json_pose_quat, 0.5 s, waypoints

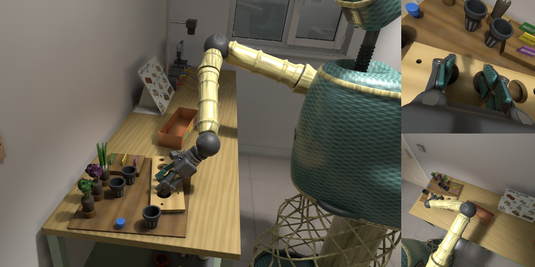R 649 233 44, 64 24 -73, 36 -93 0, 62. Base. Camera 349 1071 735, 18 -87 -47, -97 -24 8
{"arm": {"position": [0.649, 0.233, 0.044], "rotation": [0.064, -0.916, -0.169, -0.359], "gripper": 0.062}, "base": [0.000, 0.000, 0.000]}

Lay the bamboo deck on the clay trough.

{"arm": {"position": [0.649, 0.233, 0.045], "gripper": 0.024}}
